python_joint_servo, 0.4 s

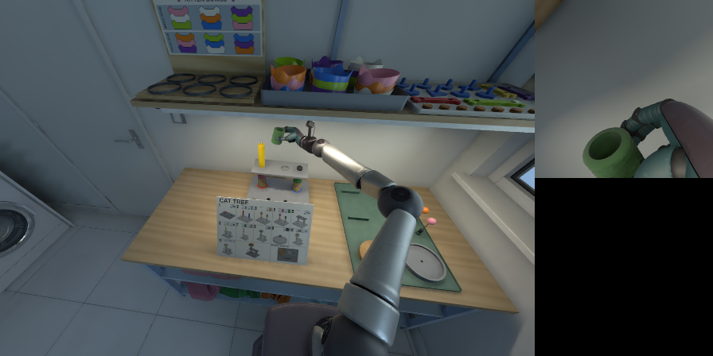R joints 28 74 72 59 8 15 2, 813 192 408, 16 95 -25, 99 -15 4, 43, tips 15 19 124, 24 77 126, 7 76 125, -10 43 56, -22 42 51. Torso joints 771. Base. Camera 26 162 861, 72 8 -69, 11 -99 0
arm.servo_j([0.481, 1.294, 1.262, 1.037, 0.141, 0.264, 0.026])
arm.gripper.move(0.043)
arm.move_thumb(0.015, 0.019, 0.124)
arm.move_index(0.024, 0.077, 0.126)
arm.move_middle(0.007, 0.076, 0.125)
arm.move_ring(-0.010, 0.043, 0.056)
arm.move_little(-0.022, 0.042, 0.051)
torso.move(0.771)
base.move(0.000, 0.000, 0.000)

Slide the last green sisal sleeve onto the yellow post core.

arm.servo_j([0.257, 1.319, 1.210, 0.842, 0.142, 0.285, 0.060])
arm.gripper.move(0.028)
arm.move_thumb(0.018, 0.042, 0.118)
arm.move_index(0.023, 0.064, 0.124)
arm.move_middle(0.006, 0.066, 0.122)
arm.move_ring(-0.010, 0.043, 0.055)
